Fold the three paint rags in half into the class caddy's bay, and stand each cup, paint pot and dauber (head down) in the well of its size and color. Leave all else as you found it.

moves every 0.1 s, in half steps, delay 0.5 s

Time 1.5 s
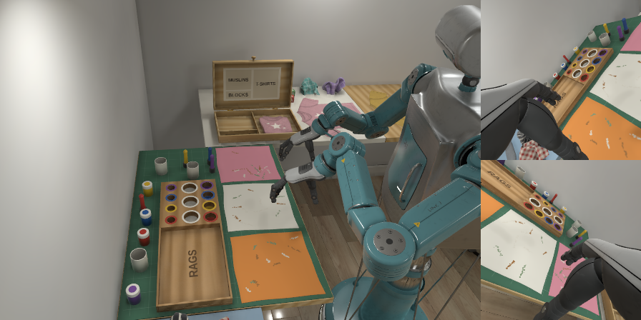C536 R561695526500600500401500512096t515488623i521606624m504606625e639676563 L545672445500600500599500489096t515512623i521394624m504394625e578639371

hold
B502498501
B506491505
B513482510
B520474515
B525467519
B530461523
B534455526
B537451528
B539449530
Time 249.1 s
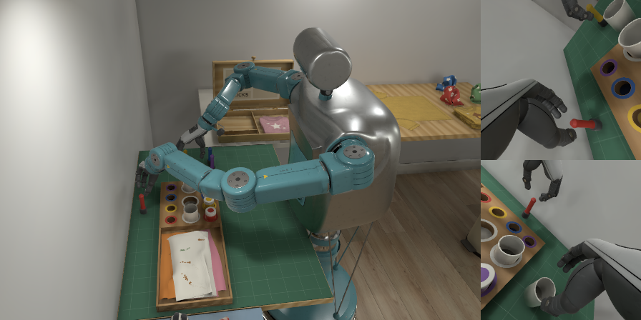C536 R460708542501600500401501483061t515509624i521585625m504585626e511652615 L424706489471594483549500413032t515476624i521429625m504430625e506655433

R500514500 L500512500
R500508500500502500500 L500508500
R500504500
hold
hold
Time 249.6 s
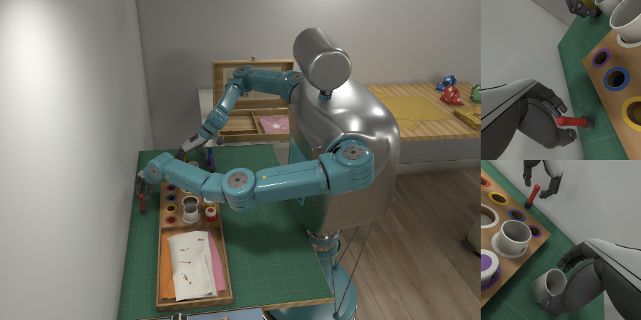C536 R460718543501600500401501484061t515509624i521585625m504585626e511655614 L422716489470594483549499413032t515476624i521429625m504430625e506659438

Rt500503500i500498500m500498500 L501500502t500498500i500501500m500502500
Rt500505500i500495500m500495500 L502500504t500495500i500504500m500505500
Rt500505500i500495500
Rt500505500i500495500m500495500 Lt500495500i500504500m500505500
Rt500504500i500495500m500495500 Lt500496500i500504500m500505500
Rt500504500i500495500m500495500 Lt500496500i500504500m500505500
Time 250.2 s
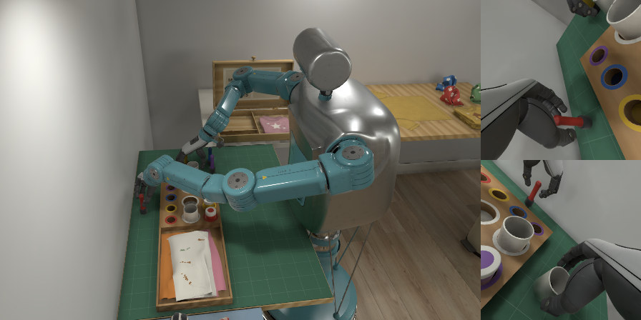C536 R460720543501600500401501485061t515509624i521585625m504585626e511656613 L422717489470594483549500413032t515476624i521429625m504430625e506660439

Rt500504500i500495500m500494500 Lt500496500i500504500m500505500
Rt500504500i500495500m500494500 Lt500496500i500504500m500505500
Rt500499500i500495500m500499500 Lt500496500i500504500m500505500
Rt500503499i500499499m500499499 Lt500496500i500505500m500505500
Rt500508499i500497499m500498499 Lt500501500i500505500m500500499
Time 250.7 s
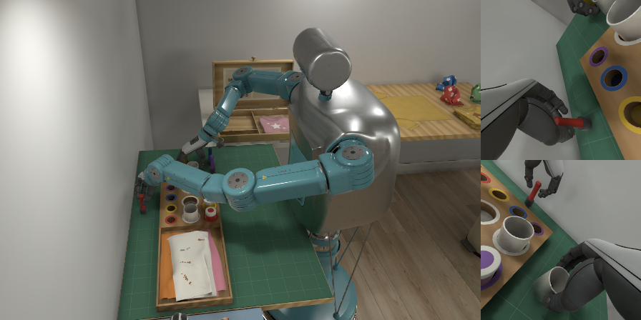C536 R460720543501600500401501485049t515515624i521578625m505579626e511656613 L422717489470594483549499413020t515470624i521434625m504436625e507660439

Rt501510499 Li500505500m500499499
Ri500496500m500497499 Li500505500
Rm500496499 Lt500494499i500501500m500503500
Ri500495499 Lt500490498i499501499
Rt500508499 L500496500t500493498i499499499
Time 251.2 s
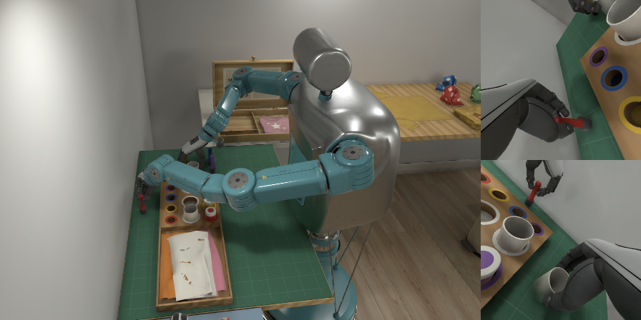C536 R460720543501600500401501485044t515515624i521573625m505574626e511656613 L422717489470594483549500413010t516466625i521440625m504442626e507660439

L500488500i500501499m500504499
L500476500t500495499i500502499m500505498
L500468500i500503499
L502458499e498474481
L506450495500498500500e496470471
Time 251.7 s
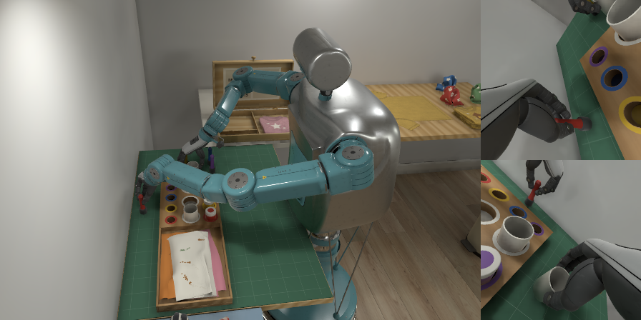C536 R460720543501600500401501485042t516518624i521574625m504574625e511656613 L422717489470594483549499413008t516466625i521444626m504442626e507660439

L519452489500496500500e499474454
L533466481500492500500t499494498i500501500m501505498
L543480474501490502500
L549494472501490502500t499493497i500502499m501505497
L551498473498490501500t499492498i500503499m500506497
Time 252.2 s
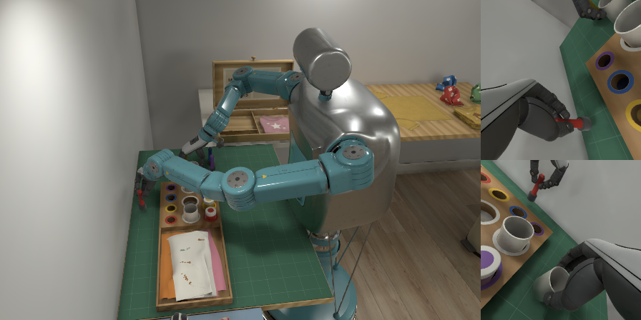C536 R460720543501600500401501485041t516518624i521574625m504574625e511656613 L422711489470594483549500413007t516465625i521444625m504442626e506657436

L553502472498488501500
L551500471500488500500
L551500471500488500500
L547502473500490500500
L542506477498492501500
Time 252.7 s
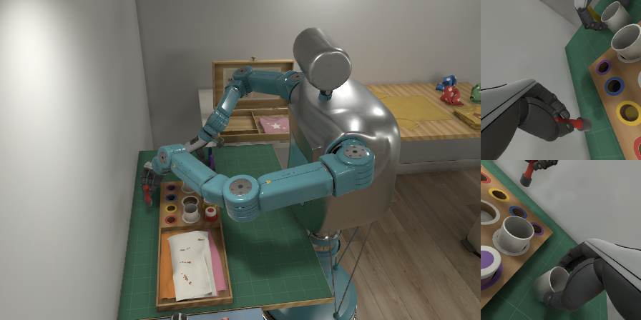C536 R460720543501600500401501485041t516518624i521574625m504574625e511656613 L431703484470593481555501416006t516465624i521445625m504442626e507653421

L532512484498494501500
L521520488500496500500
L510524493
L504520498t498493497i500501499m501506497
L501514502
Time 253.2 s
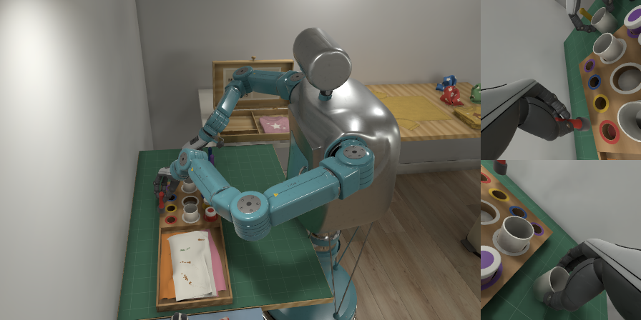C536 R460720543501600500401501485041t516518624i521574625m504574625e511656613 L444703476471593477563501422005t516464625i521445625m503442626e513655407

hold
hold
hold
L500500500499498498500
hold
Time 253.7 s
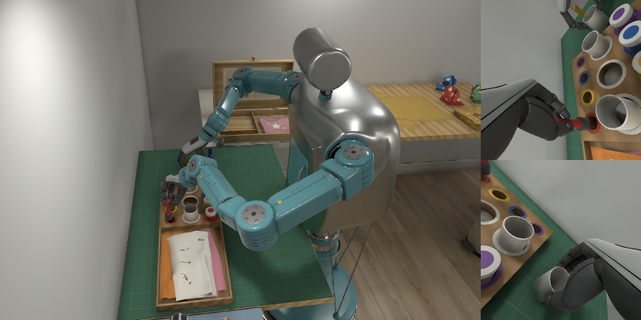C536 R460720543501600500401501485041t516518624i521574625m504574625e511656613 L450707473471593476565501424005t516464625i521445625m503442626e515658404

L499502503500500496500
L499504503501500493500
Lt497492498i499500500
L500502500500500496500
Le496490502
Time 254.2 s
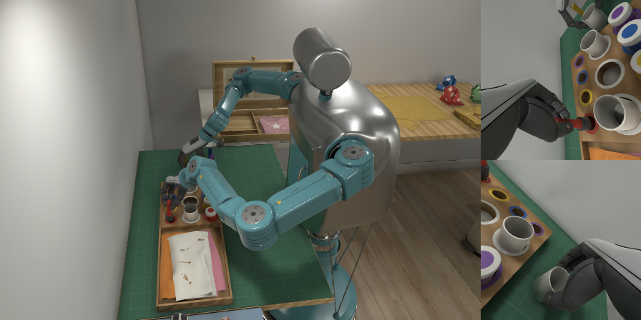C536 R460720543501600500401501485041t516518624i521574625m504574625e511656613 L450708473472593476566500425006t516465624i522445624m504442625e515658404

Lt498494498
Lt498495499i500500501m500505498
hold
hold
Lm501505498
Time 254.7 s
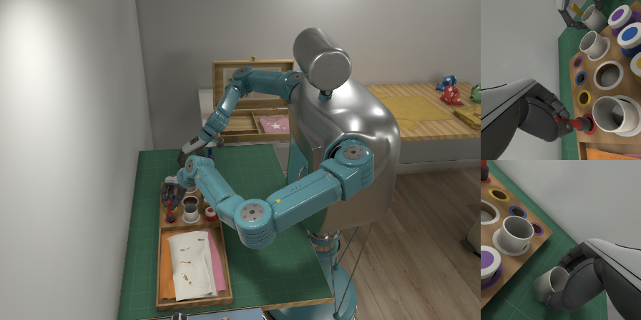C536 R460720543501600500401501485041t516518624i521574625m504574625e511656613 L450709474476594476566498425006t515465624i521445624m504442626e515658405

L501502502
L501504502
L501506502
Rt499508499i499496500 L500508500
L500510500
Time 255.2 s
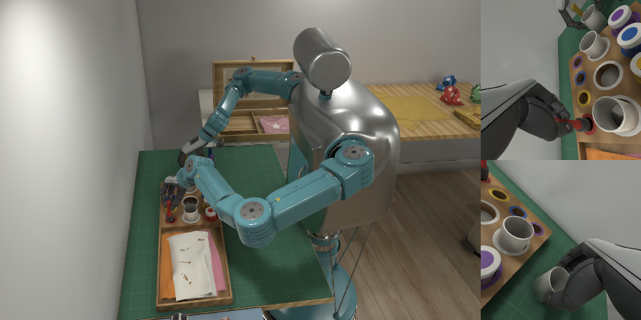C536 R460720543501600500401501485041t516518624i521574625m504574625e511656613 L450709474477594476566497425007t515465625i521444625m503442626e514657405

L500510500
L500510500
L500510500
L500508500
L500508500
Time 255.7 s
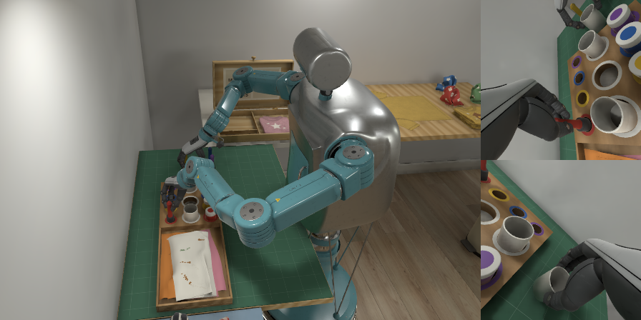C536 R460720543501600500401501485041t515518624i521574625m504574625e511656613 L450710474477594476566497425007t515465625i521445625m504442626e514657406

L500510500
L500508500
L500506500
hold
L500502500
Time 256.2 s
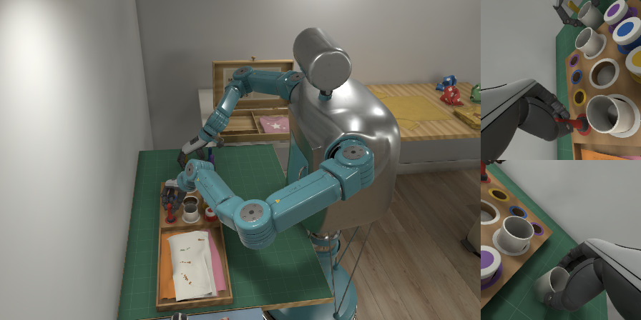C536 R460720543501600500401501485041t515518624i521574625m504574625e511656613 L450713474477594476566497425007t515465625i521445625m504442626e515659406

L500504500
hold
Lt500494498
Lt500493497i500501499m500506497
Lt500492497
hold
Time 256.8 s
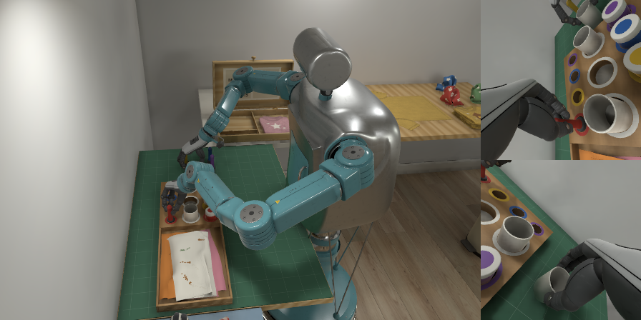C536 R460720543501600500401501485041t515518624i521574625m504574625e511656613 L450714474476594476566498425007t515465625i521445625m504442626e515660406

hold
Lt500494499m501505499
L500500500t500498500m500502500
Lt500501500i500499500m500499500
Li500498500m500499499
Lt500502499i500497500m500498499
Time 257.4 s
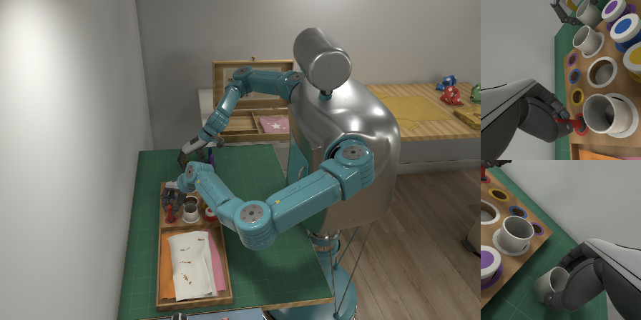C536 R460720543501600500401501485041t515518624i521574625m504574625e511656613 L450714474476594476566498425007t515465624i521445625m504442625e515660406

Lt500503499i500497500m500498499
Lt500506500i500493500m500494500
Lt500508500i500490500m500491500
Li500491501
Li500494501
hold
R500496500 L500494500
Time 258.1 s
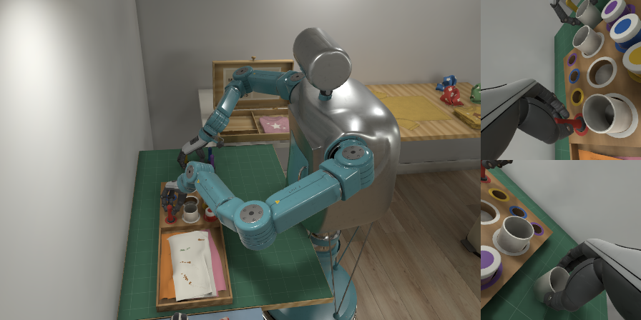C536 R460720543501600500401501485041t515518624i521574625m504574625e511656613 L450715474477594476566497425012t515468624i521442625m504440625e515660406

R500486500 L500486500i500499500
R500476500 L500474500
R500466500 L500464500
R500456500 L503452497
R500444500 L509444491
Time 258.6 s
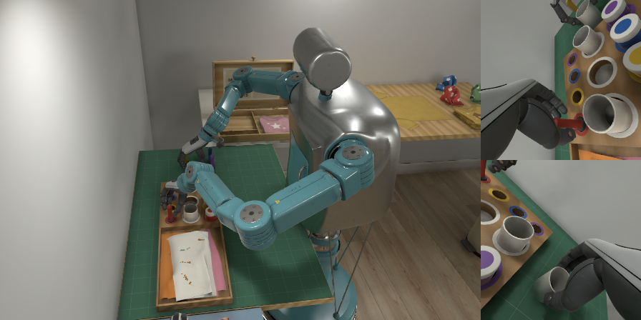C536 R460720543501600500401501485041t515518624i521574625m504574625e511656613 L450715474477594476566497425029t515475624i521432625m504431625e515660406

R500440496 L520448480502498499500
R500440491 L532462468504494498500
R501448478502498499500 L540478458503494497500
R502462460e471486474 L545488454503494497500e534488448
R502478446500496500500e464494463 L547492453503494497500
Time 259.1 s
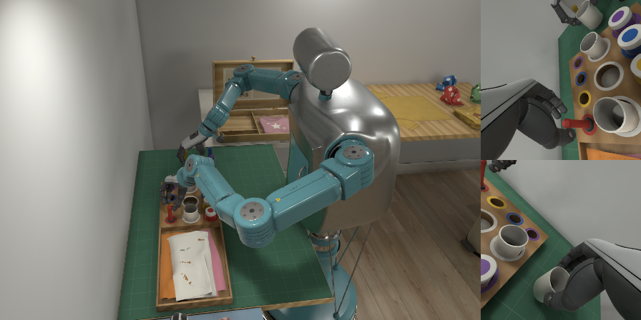C536 R460713543501600500401501485041t515518624i521574625m504574625e511654614 L450707474476594476566498425030t515476624i521431625m504431625e514656405

R504492441e462502458 L547494453503494497500
R504498439498496501500e464510453 L549494452505492496500
R503500437e463508451 L547494453505492496500
R505500437500496500500 L547492453503494497500
R505500437500496500500 L547494453503494497500
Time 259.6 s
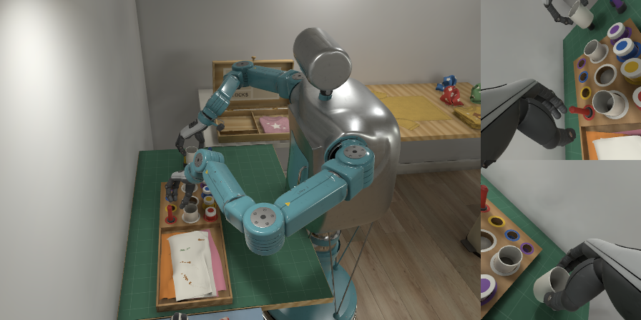C536 R460699538501600500401501484041t515518624i521574625m504574625e507649612 L459698465479595478569498427030t515476624i521431625m504431625e520652395

R503500437 L547492453503494497500
R503500437498498501500 L547492453505494496500
R505500438498496501500 L547494453505494498500
R505500438 L547494453504494498500
R504506439500496500500e482502445 L547492453503494497500
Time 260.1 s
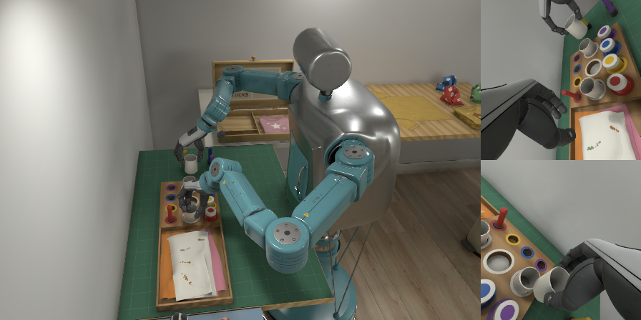C536 R461698522501600500402500481041t515518624i521574625m504574625e498650600 L471696453482596480573499432030t515476624i521431625m504431625e532650382

R503518444500496500500e485504447 L547492453503494497500
R503530457 L544494456503494497500
R502540475 L539496461503494497500
R500540491 L533494466503494497500
R501536497 L527496473504496498500
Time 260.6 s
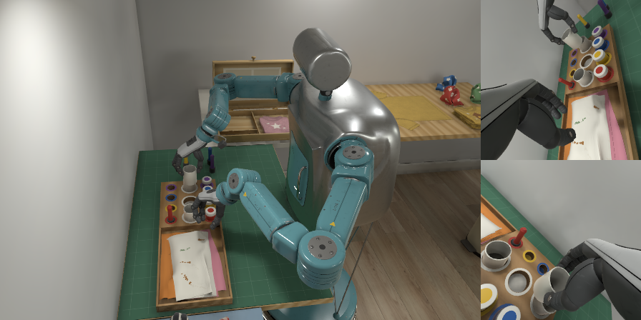C536 R462698505500600499402500478041t515518624i521574625m504574625e491653585 L484694440485597483577500436030t515476624i521431625m504431625e548648372

R500528500 L523496479502498499500
R500522500t501508499i500495499m500497500 L517498484501498497500
R500514500 L509498490
R500506500
hold
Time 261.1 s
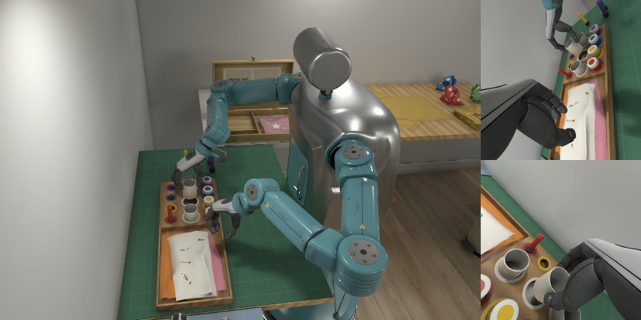C536 R462706496501600499403500476041t515518624i521574625m504574625e489656576 L495693429489598485580500440030t515476624i521431625m504431625e565644366

hold
R501500502
R501502502
R501504502
R501506502
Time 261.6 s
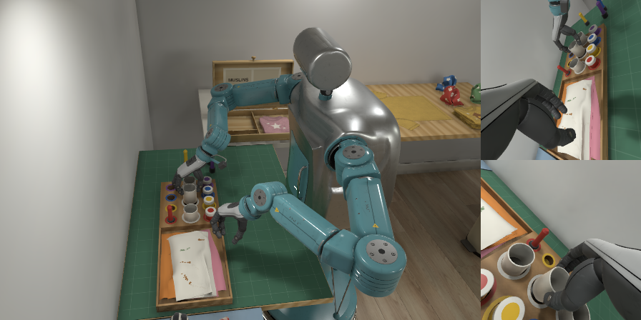C536 R462711496501600499403500476041t515518624i521574625m504574626e490659576 L499692426490598486581500441030t515476624i521431625m504431625e572642365

R500508500 L502500499
R500510500
R500512500
R500512500
R500510500
R500510500
R500512500
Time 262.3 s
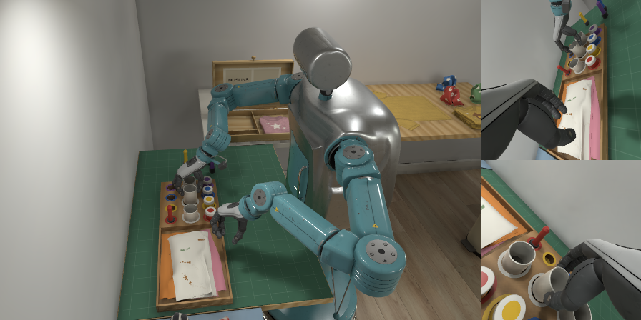C536 R463712496500600499403500476041t515518624i521574625m504574626e490660576 L499692426490598486581500441030t515476624i521431625m504431625e572642365

R500512500
R500510500
R500506500
R500504500
hold
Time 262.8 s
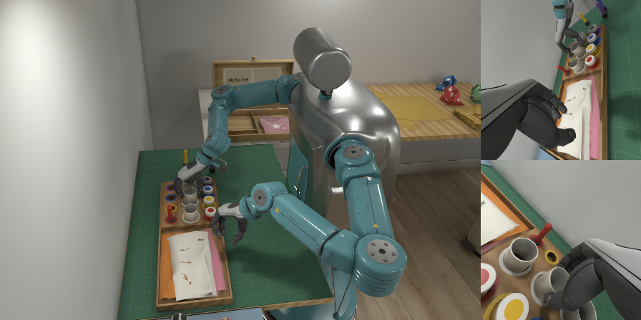C536 R463715496500600499403500477041t515518624i521574625m504574626e490662576 L499692426490598486581500441030t515476624i521431625m504431625e572642365

R500502500
hold
hold
R500502500
hold
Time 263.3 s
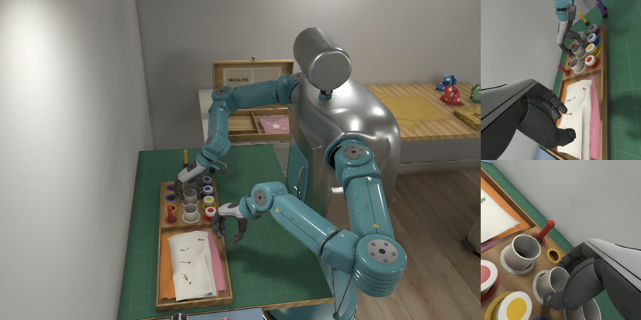C536 R463717496500600499403500476041t515518624i521574625m504574626e491663576 L499692426490598486581500441030t515476624i521431625m504431625e572642365

hold
Rt500504500i500498500m500498500
Rt501500500i500500501m500499500
R500500500t500499500i500501500m500501500
Rt500498500i500502500m500502500
Rt500498500i500502499m500503500
Rt500497500i500503500m500503500
Rt500494500i500507500m500507500
Rt500496500m500506499
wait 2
R500494500
R500486500e495486502
R500476500
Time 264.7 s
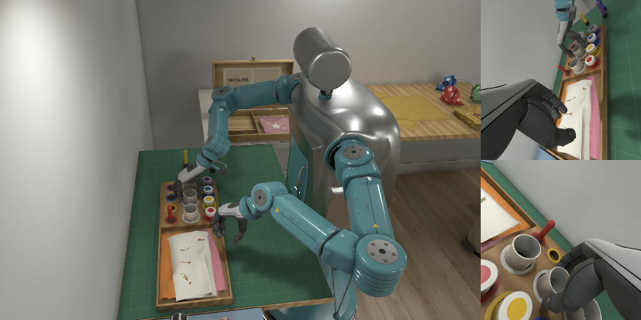C536 R463718496501600499403500476053t515512624i521580626m504580626e491663576 L499692426490598486581500441030t515476624i521431625m504431625e572642365

R500472500
R498468501
R500470500
R500480500
hold
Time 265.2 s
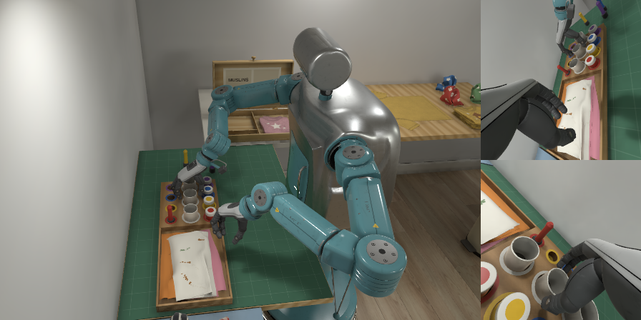C536 R463716496500600499403500476057t515511624i521583626m504583625e490662576 L499692426490598486581500441030t515476624i521431625m504431625e572642365

hold
hold
R500490500t500507500i500495500m500495500
R501478502t500512500i500489500m500489500
R499470512t500507500i500492500m500492500
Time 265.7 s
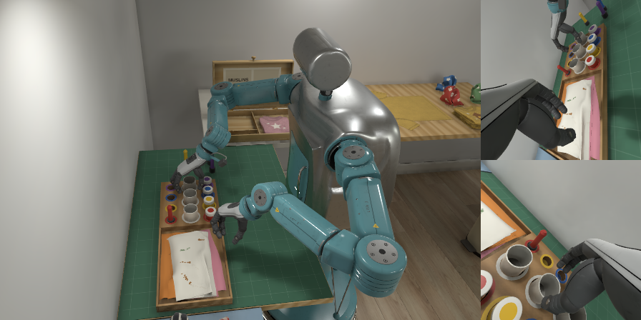C536 R462709496500600499403500476057t515511624i521583626m504583625e489658576 L499692426490598486581500441030t515476624i521431625m504431625e572642365

R494468525500498500500t500505500i500498500m500499500
R490476546t500501500i500498500m500499500
R487488565500496500500t500499500e519482566
R486496576t500503499i500495499m500497499e526482574
R486498576500498500500t500502500i500497500m500498500
R486498576502498499500m500499500
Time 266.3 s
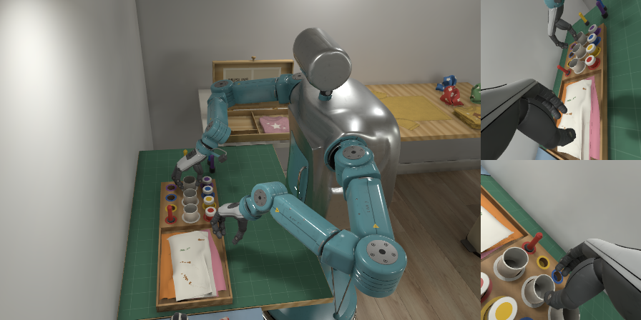C536 R462704498500600499403500476040t515520625i521574626m504574625e489656577 L499692426490598486581500441030t515476624i521431625m504431625e572642365

R486498576502496499500t500505499i500497499m500499500
R484498577t499500500i500499500m500501500
R486498576500496500500t500504499i500498499m500499500
R486498576t500499501i500502501
R486498576500498500500t500502500i500499500m500499500
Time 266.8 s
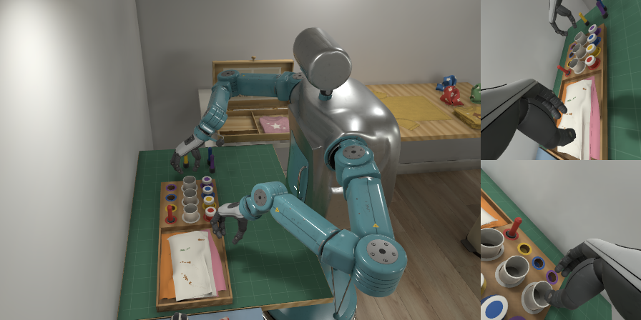C536 R459702515500600499404500474035t515522624i521571625m504573625e494652594 L499692426490598486581500441030t515476624i521431625m504431625e572642365

R485498575502498499500t500498500i500502500m500498500e542480545
R485500575502496499500i500501500
R485502575t500498500
R487508574500498500500
R489524555500498500500
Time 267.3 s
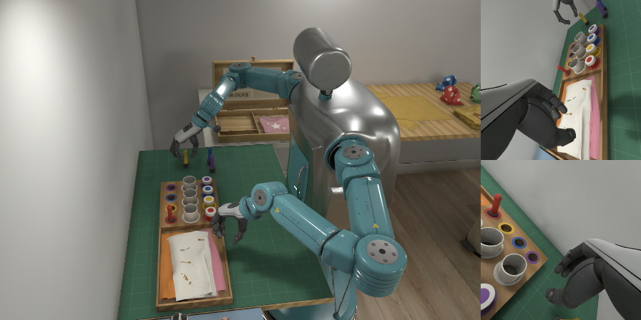C536 R455701536500600499404500471032t515524624i521569625m504572625e506650610 L499692426490598486581500441030t515476624i521431625m504431625e572642365

R493542534
R497550517
R499548507
R502540499
R501534497
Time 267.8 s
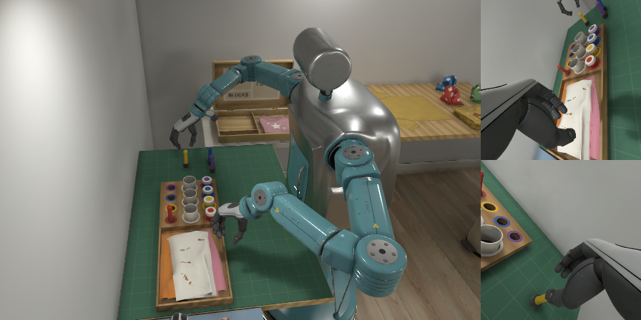C536 R451702555501600500405500468033t515523624i521571625m504571625e517646621 L499692426490598486581500441030t515476624i521431625m504431625e572642365

R500526500
R500518500
hold
hold
hold
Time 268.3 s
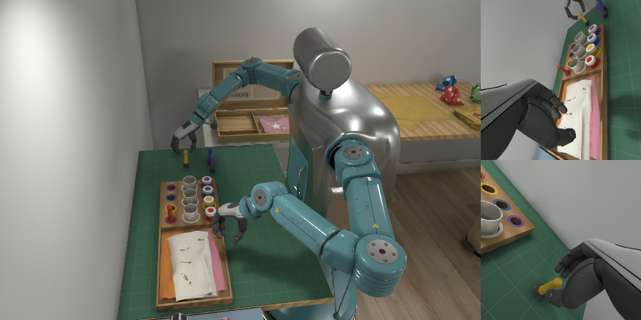C536 R451714558501600500405501468033t515523624i521571625m504571625e519649622 L499692426490598486581500441030t515476624i521431625m504431625e572642365

Rt500504500i500495500m500496500
hold
Rt500504500i500495500m500496500
Rt500504500i500495500m500496500
Ri500495500m500496500
Rt500503500i500495500m500496500
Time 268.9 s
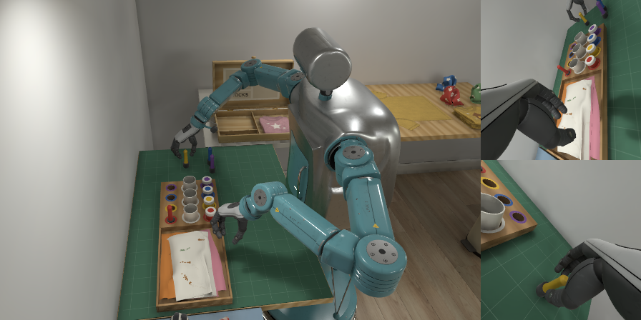C536 R451717558501600500405501468033t515523624i521571625m504571625e519651621 L499692426490598486581500441030t515476624i521431625m504431625e572642365

Rt500504500i500495500m500496500
Ri500495500m500496500
Rt500504500i500495500m500496500
Rt500504500i500495500m500496500
Rt500504500i500495500m500496500
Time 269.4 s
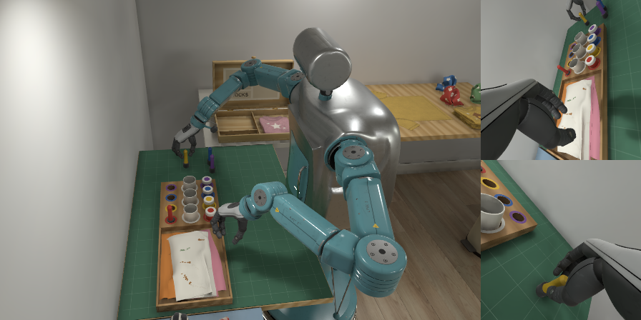C536 R451717558501600500405501468020t515528624i521562625m504564625e519651621 L499692426490598486581500441030t515476624i521431625m504431625e572642365

Rt500499500i500494500m500498500
Rt500503499i500498499m500500499
R500502500t500507498i499496498m500499499
Ri500499498
Ri500499499m500497499
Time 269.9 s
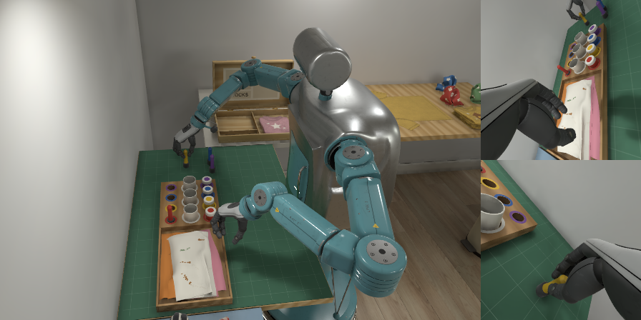C536 R451717558501600500405501468009t515533624i521556626m504559625e519651621 L499692426490598486581500441030t515476624i521431625m504431625e572642365

Rt500505499
Rt500504499
hold
hold
Rt500505499m500496499
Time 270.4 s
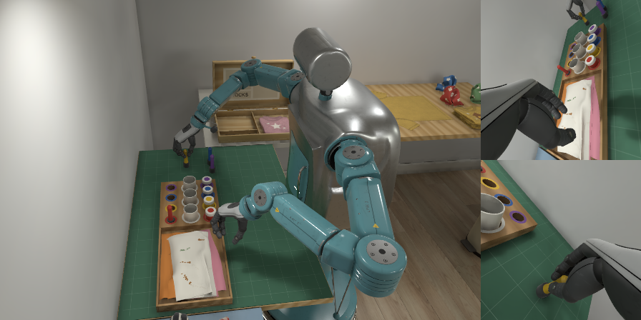C536 R451717558501600500405501468006t515535624i521553625m504559625e519651621 L499692426490598486581500441030t515476624i521431625m504431625e572642365

Ri500498500
hold
hold
Rt500506498
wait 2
Ri499498499m501496498
